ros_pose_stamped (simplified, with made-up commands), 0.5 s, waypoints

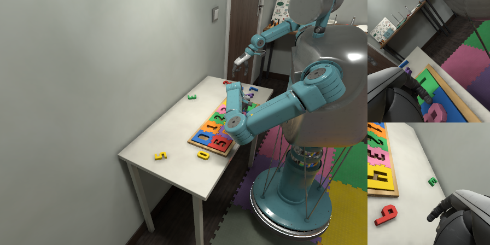R 408 -383 107, 0 0 -100, 88 47 0, 42, tips 15 8 124, 15 86 126, 6 43 74. L 341 -77 35, 0 -4 -100, 30 95 -4, 27, tips 15 -17 124, 16 -74 125, 6 -44 72. Base. Camera 285 982 766, 29 -74 -61, -95 -31 -7
right_pose: {position: {x: 0.4082, y: -0.3830, z: 0.1068}, orientation: {x: 0.517, y: 0.856, z: 0.001, w: 0.000}}
right_gripper: {position: 0.0419}
right_thumb: {thumb_x: 0.0150, thumb_y: 0.0078, thumb_z: 0.1241}
right_index: {index_x: 0.0154, index_y: 0.0858, index_z: 0.1258}
right_middle: {middle_x: 0.0062, middle_y: 0.0435, middle_z: 0.0739}
left_pose: {position: {x: 0.3410, y: -0.0771, z: 0.0347}, orientation: {x: 0.154, y: 0.988, z: -0.020, w: 0.001}}
left_gripper: {position: 0.0267}
left_thumb: {thumb_x: 0.0153, thumb_y: -0.0170, thumb_z: 0.1237}
left_index: {index_x: 0.0155, index_y: -0.0738, index_z: 0.1255}
left_middle: {middle_x: 0.0061, middle_y: -0.0435, middle_z: 0.0721}
base: {forward: 0.0000, left: 0.0000, turn_left: 0.000}

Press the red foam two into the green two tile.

right_gripper: {position: 0.0412}
right_thumb: {thumb_x: 0.0149, thumb_y: 0.0080, thumb_z: 0.1241}
right_middle: {middle_x: 0.0062, middle_y: 0.0435, middle_z: 0.0741}
left_pose: {position: {x: 0.3405, y: -0.0551, z: 0.0459}, orientation: {x: 0.154, y: 0.988, z: -0.021, w: 0.002}}
left_gripper: {position: 0.0264}
left_thumb: {thumb_x: 0.0154, thumb_y: -0.0168, thumb_z: 0.1239}
left_index: {index_x: 0.0155, index_y: -0.0739, index_z: 0.1255}
left_middle: {middle_x: 0.0061, middle_y: -0.0435, middle_z: 0.0742}
base: {forward: 0.0002, left: 0.0002, turn_left: 0.000}
